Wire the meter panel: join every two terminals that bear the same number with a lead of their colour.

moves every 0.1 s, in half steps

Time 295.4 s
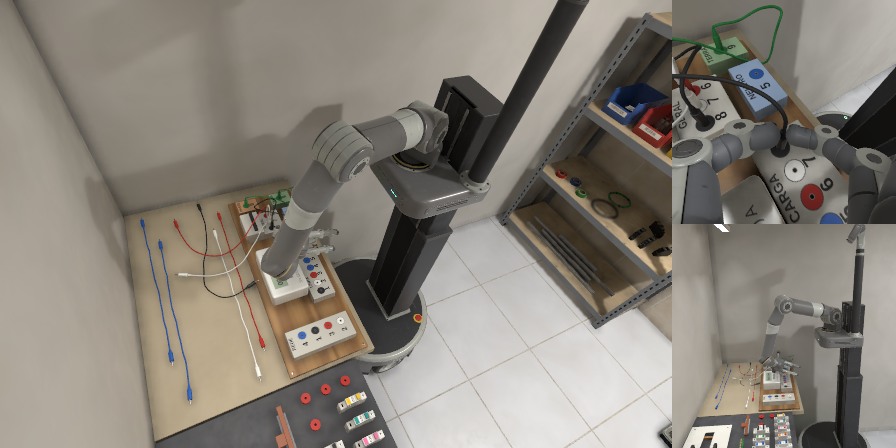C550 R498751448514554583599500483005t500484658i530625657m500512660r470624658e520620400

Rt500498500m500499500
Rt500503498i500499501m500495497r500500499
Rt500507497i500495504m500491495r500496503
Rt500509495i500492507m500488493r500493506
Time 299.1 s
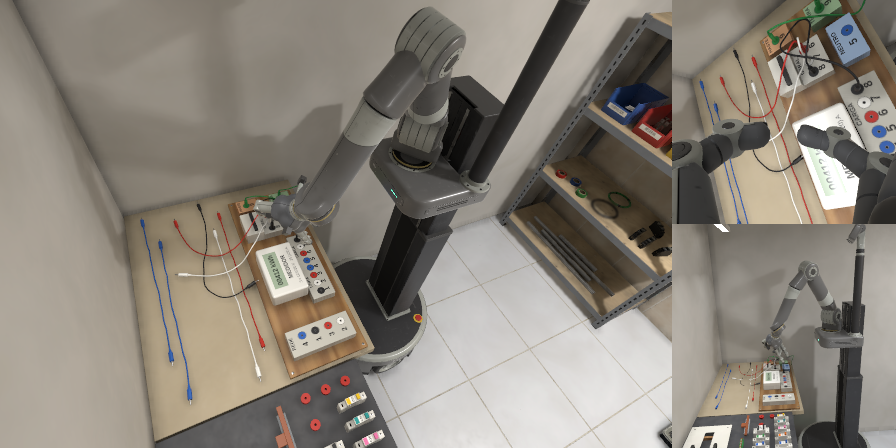C550 R481710428459578546588547500025t500475658i530625657m500523660r470622660e555569420

R424464481453500529500e527478522
R426474479456506524500e510490512
R430484481459510516500e501504492
R428490483462512512500
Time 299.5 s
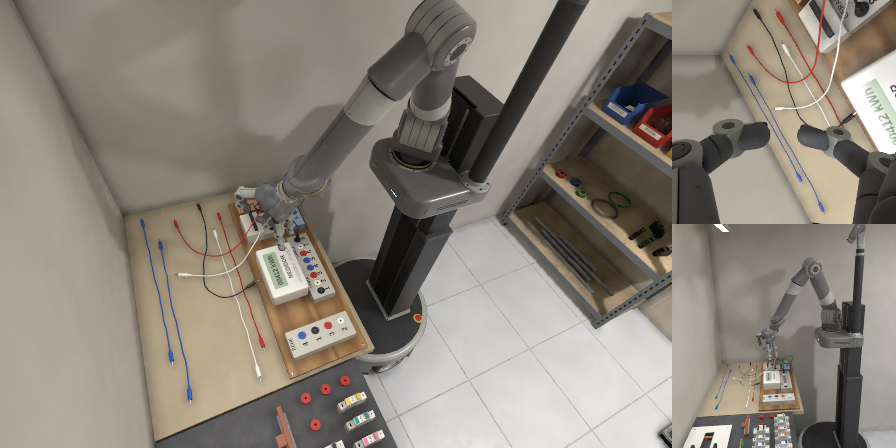C550 R463703422443580518577560476025t500475658i530625657m500523660r470622660e558566423

R430498483462516509500e499534449
R428500483463518505500
R420504482459520502500
R410512480456526499500
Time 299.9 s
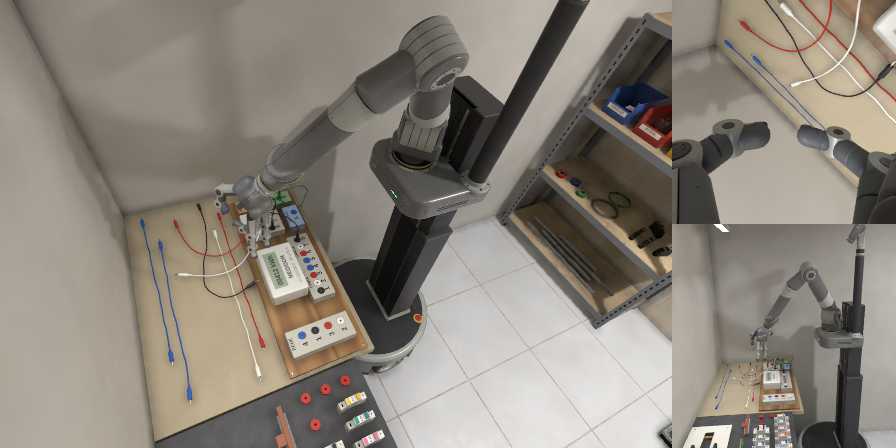C550 R448704418442581502569550448025t500475658i530625657m500523660r470622659e554574414

R408524482454530495500e418538496
R411536485455530491500e411542503
R420548482457530488500e404544518
R424556483462530484500e401548528
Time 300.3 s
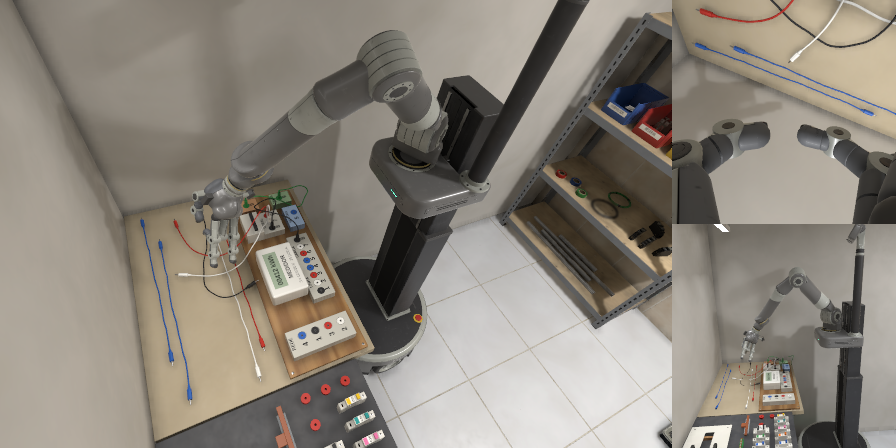C550 R431710414445583489557528423025t500475658i530625657m500523660r470622660e534582416

R429566487464530481500e405560524
R435576490466528481500
R443586489470526481500
R451592491474524482500
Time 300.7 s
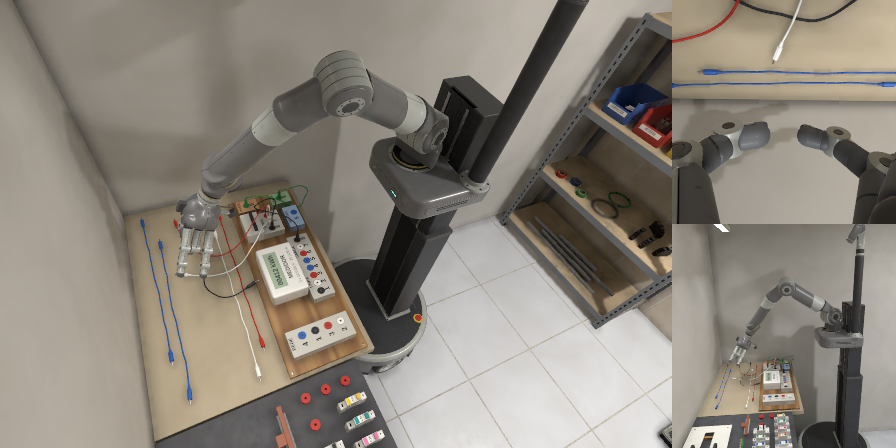C550 R415727410455586477537495407025t500475658i530625657m500523660r470622659e515597420

R463602492482516487500
R470608496491508493500
R480602497496504497500
R488588498
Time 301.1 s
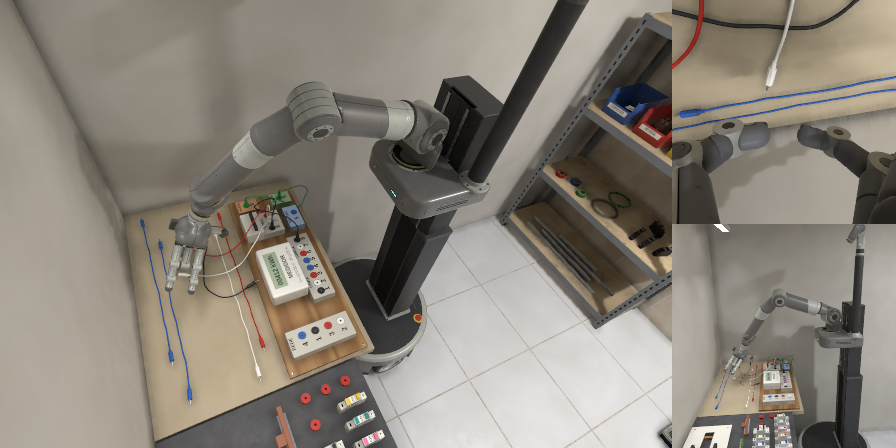C550 R409747409460588474529485405025t500475658i530625657m500523660r470622660e503615422

R494568501
R498550502
R500528500
R500510500
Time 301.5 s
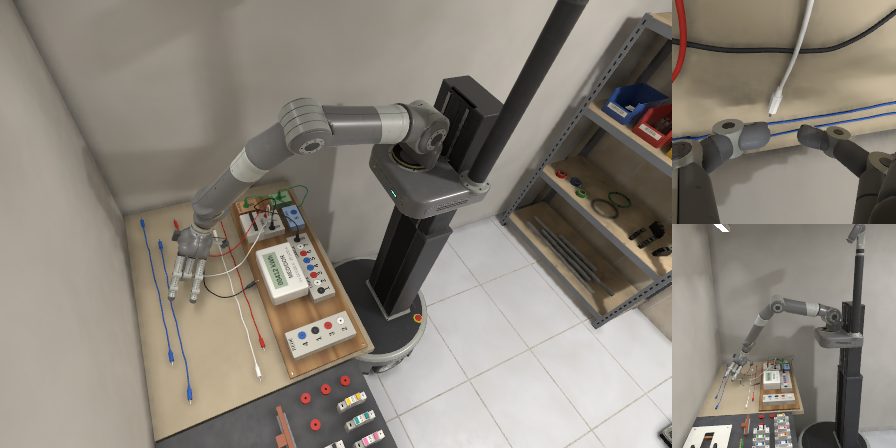C550 R408761409459587473528484405025t500475658i530625657m500523660r470622660e499624423

hold
hold
R502516502500504500500
R503530505500508500500
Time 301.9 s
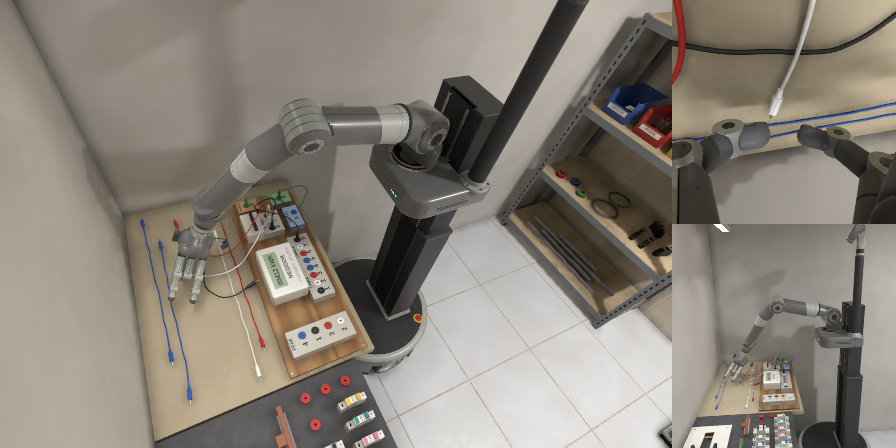C550 R408761409459587474528484405025t500475658i530625657m500523660r470622659e499625423

R503534505500506500500
R501530504
R499524504
R500518502e501516494
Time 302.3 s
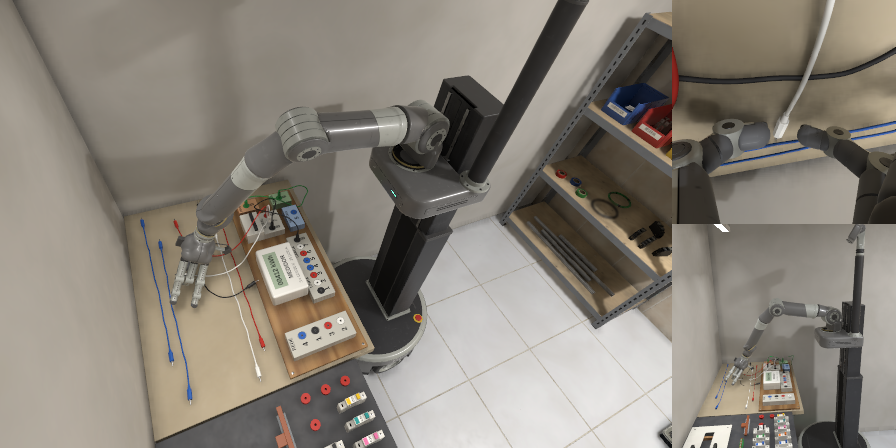C550 R409768410458587475525484404025t500475658i530625657m500523660r470622660e498630423

hold
hold
Rt500500501
hold
Rt500503501m500496500r500503497
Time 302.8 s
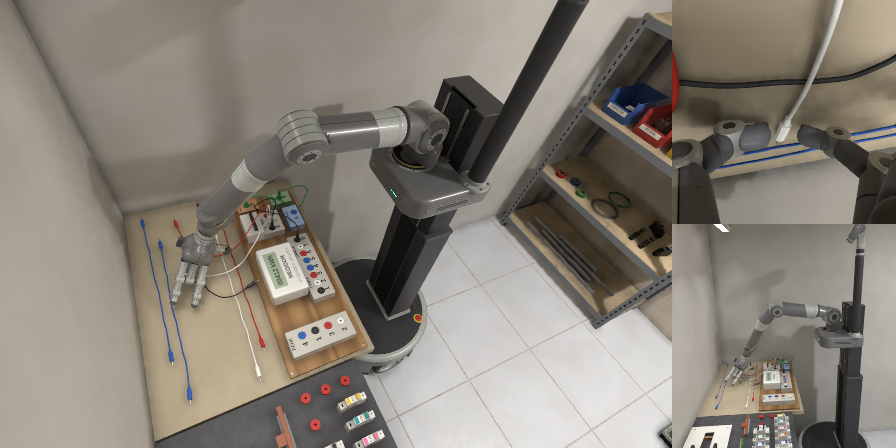C550 R409769410458587475525485404024t500476657i530625657m500523660r470622660e498631422

Rt500504501m500495500
Rm500495500
Rt500503501m500495500
Rt500503501m500495500
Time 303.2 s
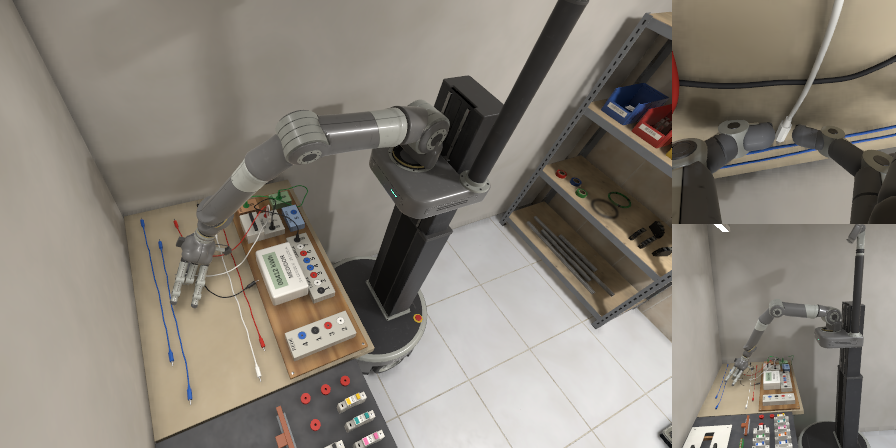C550 R409769410458587475525485404014t500480657i530625657m500517660r470621660e498631422

Rm500495500
Rt500503500m500495500
Rt500504500m500495500
Rt500504500m500501500
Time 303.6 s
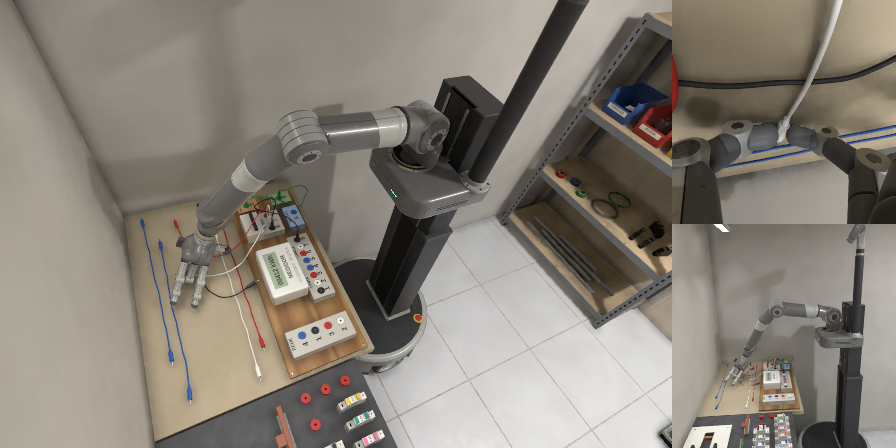C550 R409769410458587475525485404006t500483658i530625657m500512660r470621660e498631422

Rt500500499m500498499r500503497
Rt500501499i500497502m500494497r500501499
Ri500496504r500499500
Rt500502499i500494505m500493497r500499501
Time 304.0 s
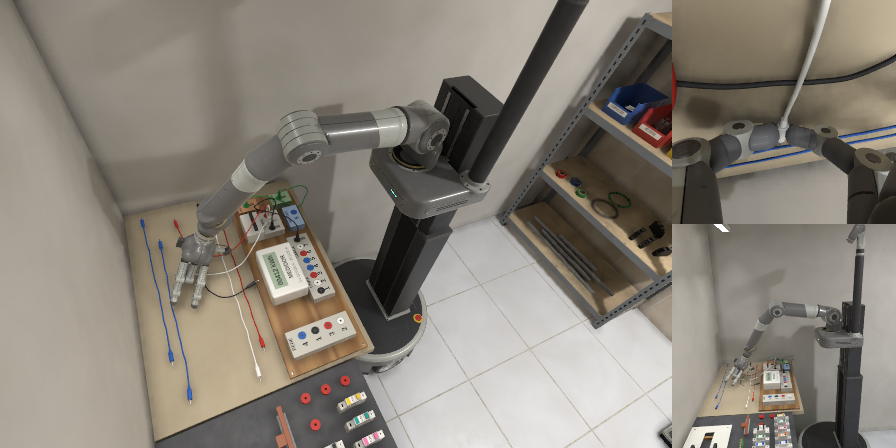C550 R409769410458587475525485404005t500483657i530622659m500511660r470619662e498631422

Rt500503499i500492506m500493497r500499501
Rt500504498i500493505m500492496r500499500
Ri500493505r500498501
Rt500505497i500492505m500491495r500497502
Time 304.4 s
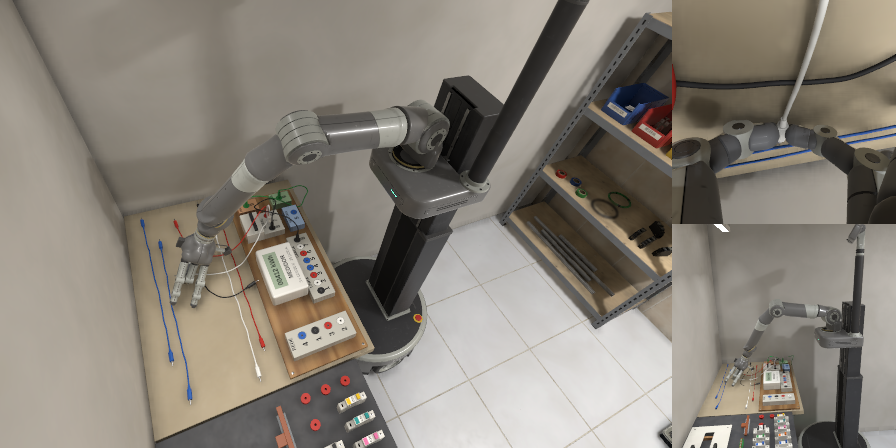C550 R409769410458587475525485404005t500483657i530614665m500511660r470615665e498631422

R500498500t500506497i500492505m500490495r500493505
R500494500i500492505m500489494r500492505
R500486500t500507497i500493504m500488494r500493505
R500482502t500505498i500492505m500492496r500492505
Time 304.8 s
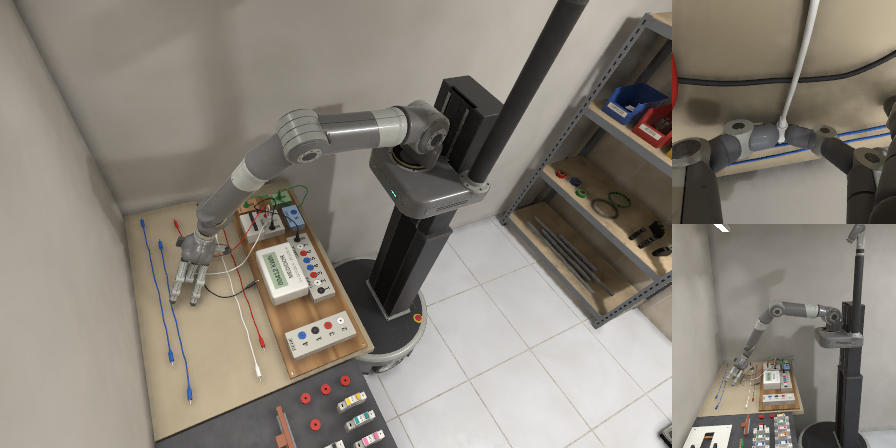C550 R409769410458587475525484404004t500483658i530606671m500511660r470608669e498630422

R500478500t500504498i500492504m500494497r500493504
R500480500
R500488500i500496502r500496502
Rt500505498m500493497r500496502
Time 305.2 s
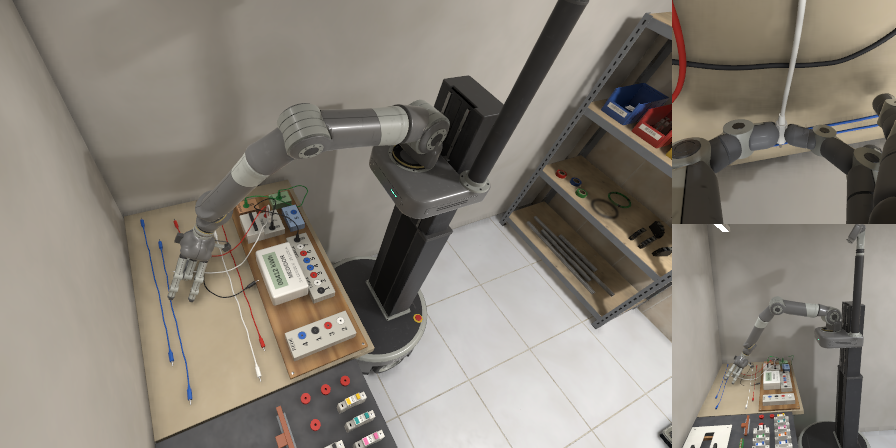C550 R409764410458587475525484404004t500483658i530597675m500510660r470601674e499626422

hold
hold
R502476500t500507496i500501499m500490494
R506452499t500509495m500487492r500499500
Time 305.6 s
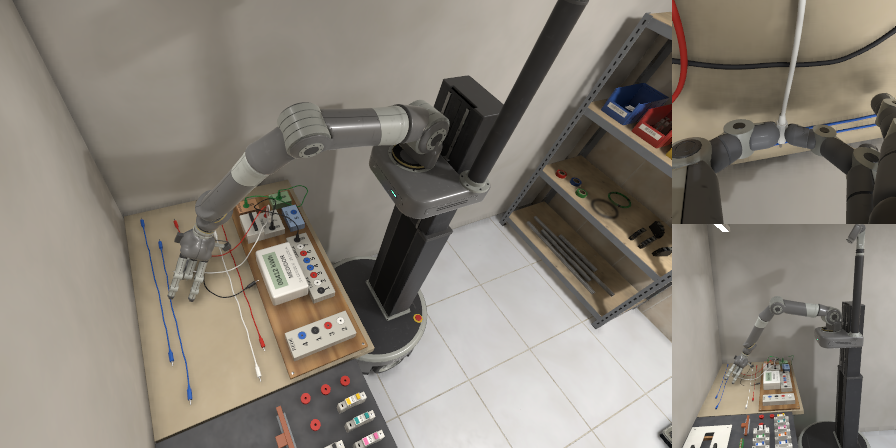C550 R409764410458587475525484404004t500483659i530596676m500511661r470598675e499625422

R518432501t500510494i500500499m500485491
R532420501504500501500t500509495i500499500m500486492r500498501
R548414501510500503500t500509494i500499501m500485491
R566418502517500507500t500511493m500482489
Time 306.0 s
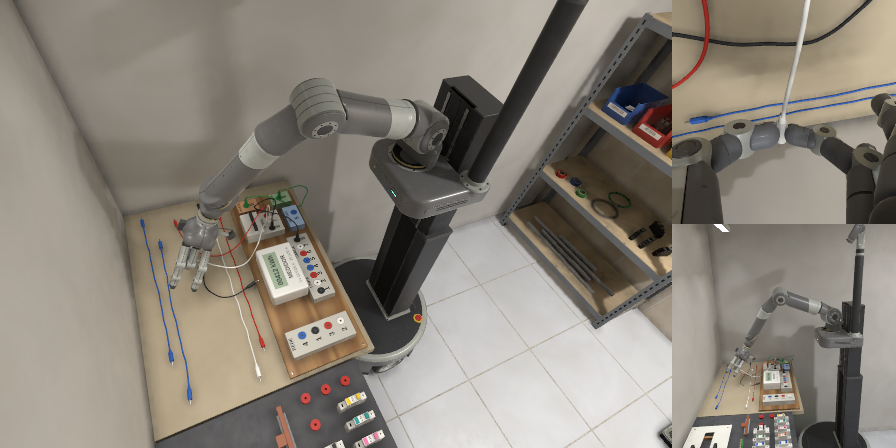C550 R415745410457587478525488404004t500484659i530595676m500511661r470596676e508608420

R583428502523496508500t500513492m500480487r500499500e590422451
R591438501527494508500t500514491m500478485e599434446
R589454503527492510500t500516490m500476484e597450450
R584466505527490508500i500501499r500502499e597470446
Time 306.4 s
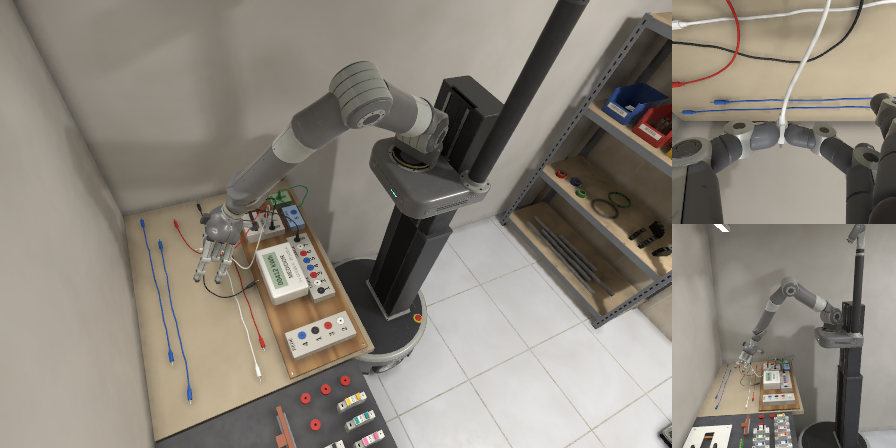C550 R434731410451587491529507405004t500484659i530595676m500510661r470595676e528593409

R582474506527488508500t500517489i500502499m500475483e602486440
R578476504529486508500m500474482r500502499e606498439
R578478506529486508500t500517488e610506442
R578482508531482509500t500518488m500473481e613514446
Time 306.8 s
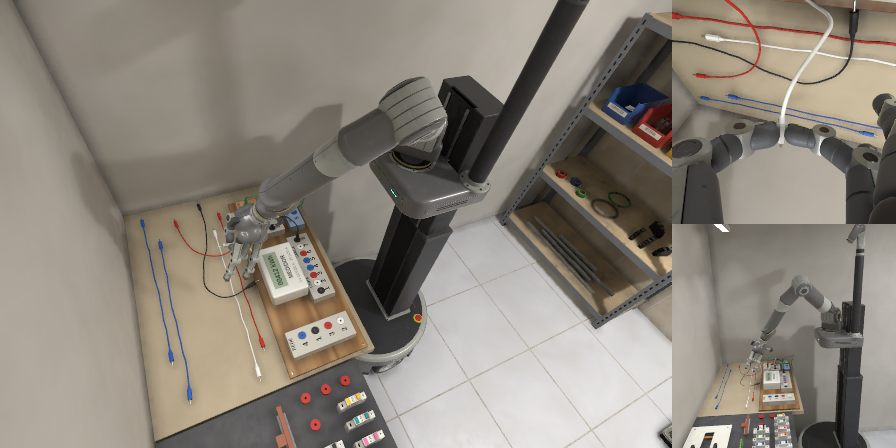C550 R452725412446584503538527412003t500484659i530597675m500510661r470597675e552592396

R580484508535478507500e618522453
R582486508539476508500t500519487i500499501m500472480r500499501e623528460
R586488509543470508500e628530469
R587492513548466505500e627532479
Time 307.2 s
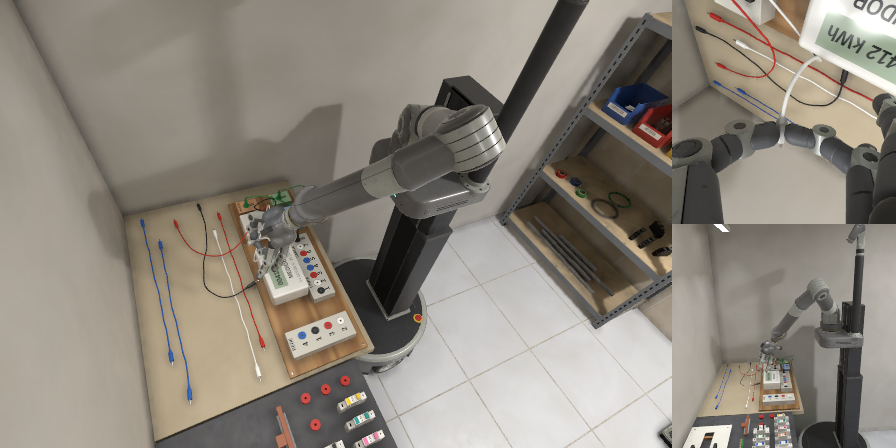C550 R470722414439578515552553433003t500484659i530597676m500510661r470597676e579597387

R585494515552464504500e617528491
R579496516554462504500e598518505
R576502517558460503500m500472479r500498500e575506513
R570506521561460499500e550496516
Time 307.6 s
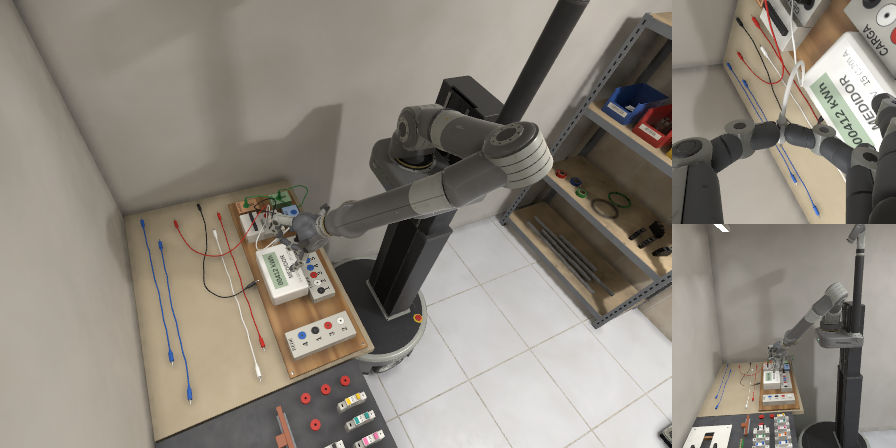C550 R488720417431568526564573477003t500484659i530596676m500511661r470595676e603602388

R564508520563460497500e533496511
R557510523565458496500
R551514524570458492500
R543518527572460491500
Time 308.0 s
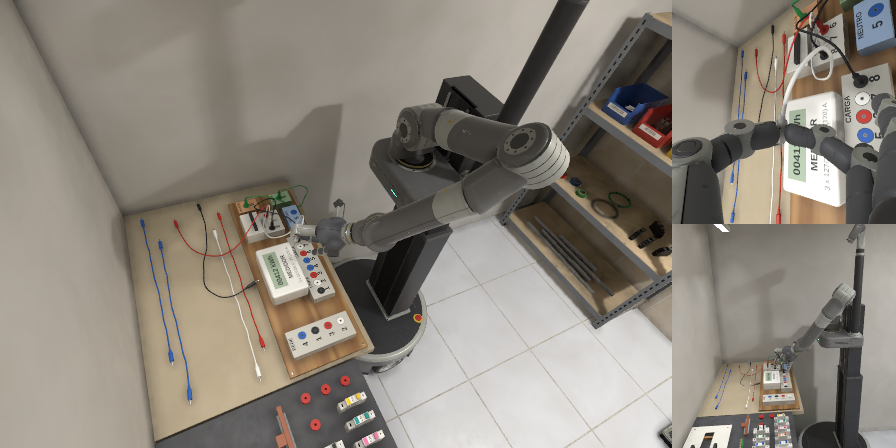C550 R501722422423555533564567537003t500484659i530596676m500511661r470594676e610604389

R532522527572462491500
R524526530574462489500
R517530533577464487500
R504542539564472489500
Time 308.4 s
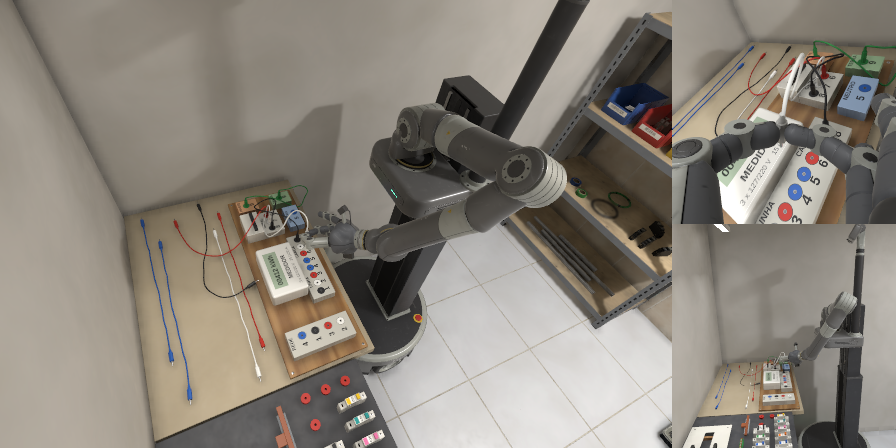C550 R507727429417541537550526583003t500484659i530596676m500511661r470594676e613616385

R489560547544482492500
R481570548525490494500e508616477
R476570539511496496500e502612486
R478560527502500498500
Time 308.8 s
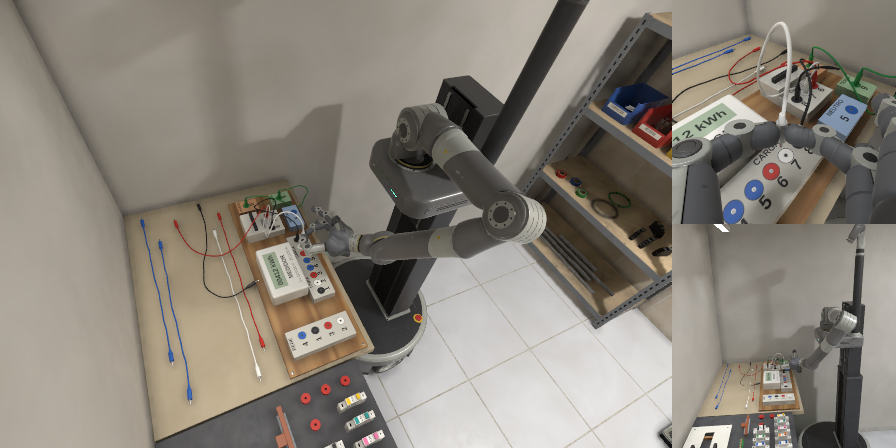C550 R503742439414535538542504591003t500484659i530596676m500511661r470594676e615641380

R483548516
R491532507
hold
Rt500517487i500499500m500474481
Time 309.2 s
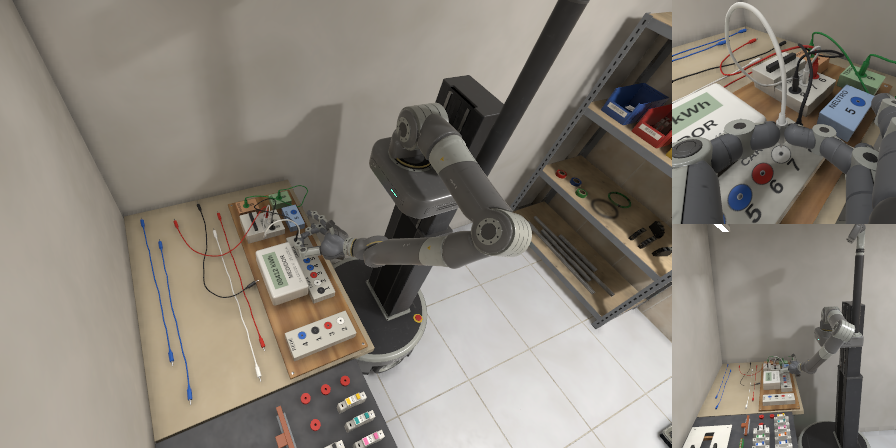C550 R501749441415535538542504591003t500484659i530596676m500511661r470594676e613650379

R500498500t500514490i500498501m500479486r500497502
Rt500511492i500496501m500484490r500495502
Rt500510493i500497501m500486491r500498501
R500502500500500502500r500501500
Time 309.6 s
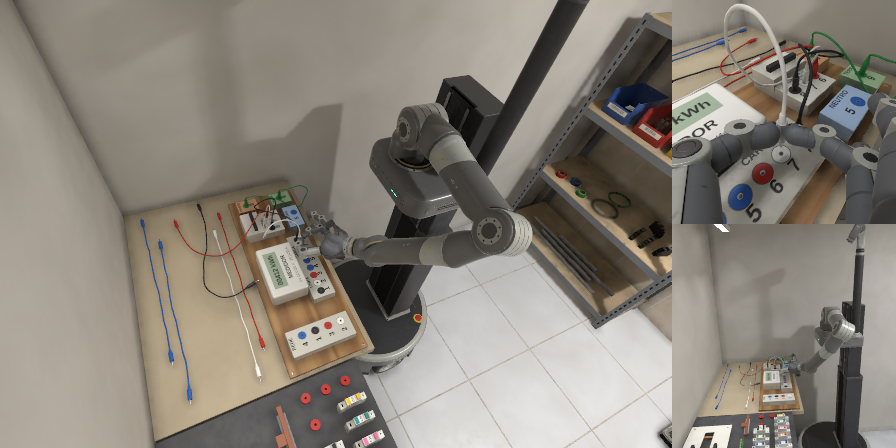C550 R501749441415536538542504591004t500484659i530592677m500511661r470591678e613650379

R505508497503500509500i500501499r500503499
R509514495508500515500
R508514499506500511500
R504510503
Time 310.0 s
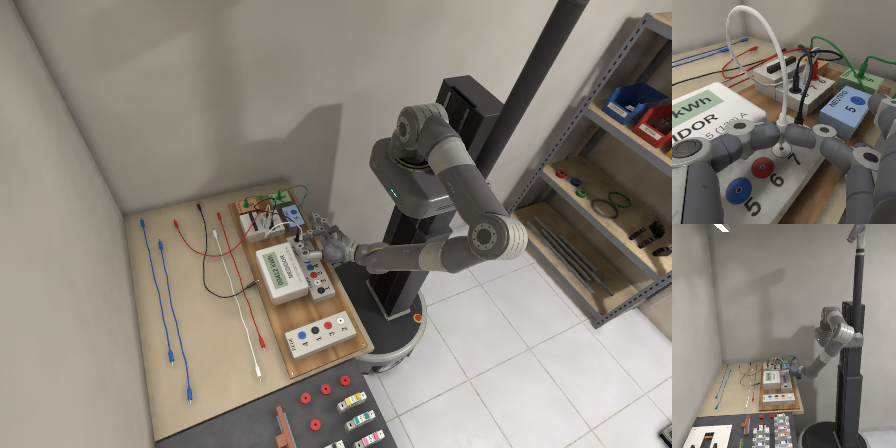C550 R502751440412528539542504591004t500484659i530593677m500511661r470593677e613654379

R500506502
R498506502
R496506499
R496504499
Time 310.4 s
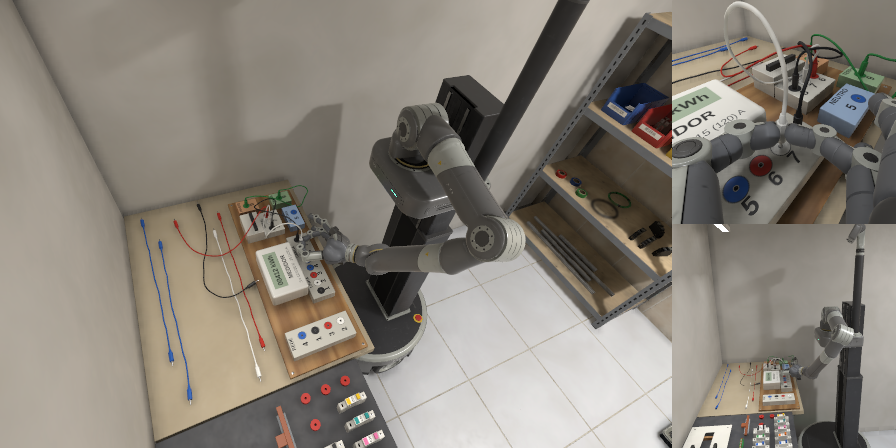C550 R502753441412527539542504591004t500484659i530593676m500511661r470593677e612656379

R498504502
R498504502
hold
R498504500t500511493i500501500m500482489r500501499
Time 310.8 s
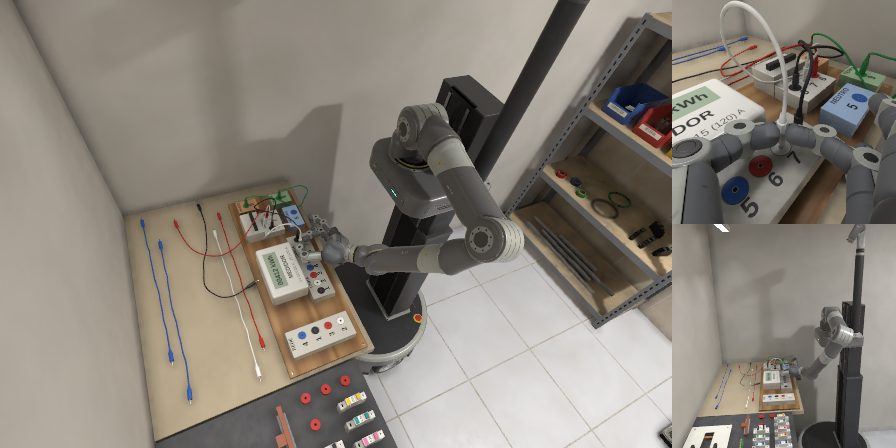C550 R501753441412527539542504591004t500484659i530593676m500511661r470593677e612657379

Rt500513492m500480487
Rt500515491i500501500m500477485
R500502500t500516489m500475482
Rt500518488m500473480
Rt500518487m500471479
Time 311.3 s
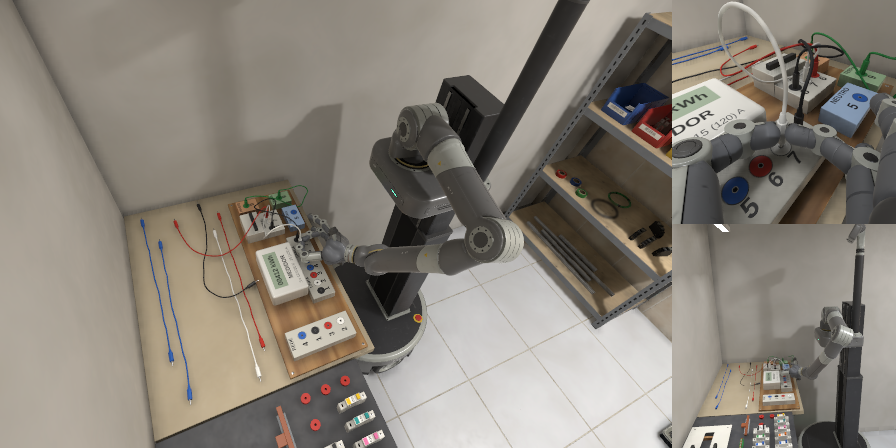C550 R501753441412527539542504591004t500484659i530595676m500511661r470594676e612657379

R500504500
hold
R498506500
hold
R500506500500500500500
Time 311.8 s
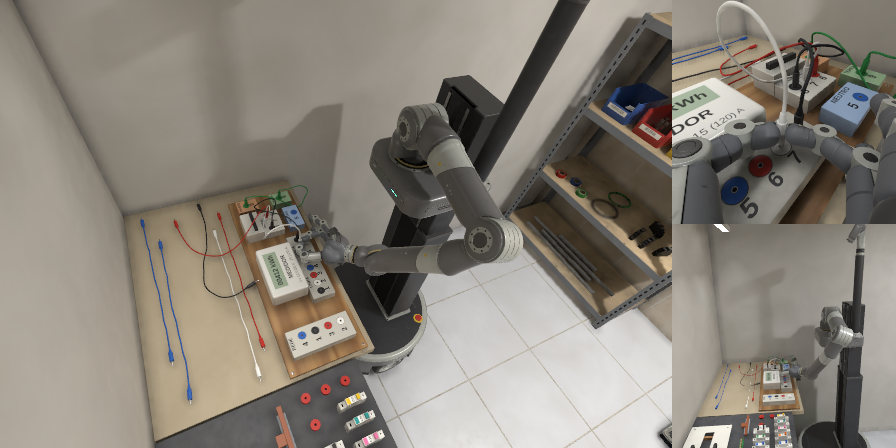C550 R501754441412527539542504591004t500484659i530595676m500511661r470594676e612657379

R500504500
hold
hold
R500504500
hold
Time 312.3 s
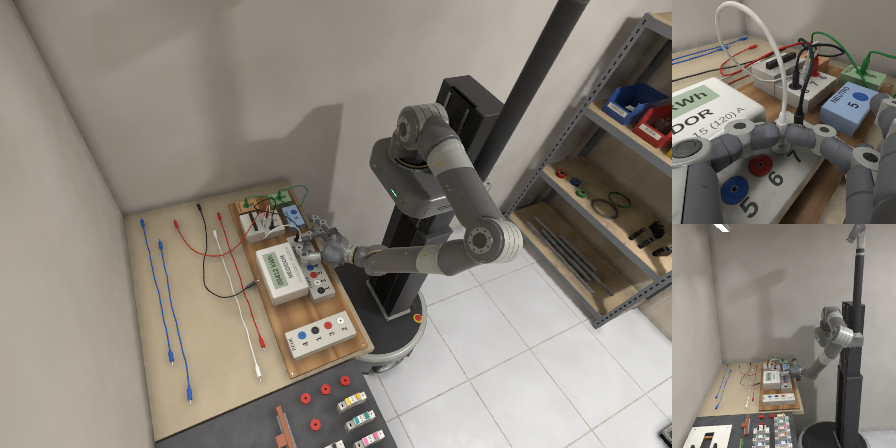C550 R501754441412527539542504591004t500484659i530595676m500511661r470594676e612657379

R500506500
R502506498
hold
R500506500
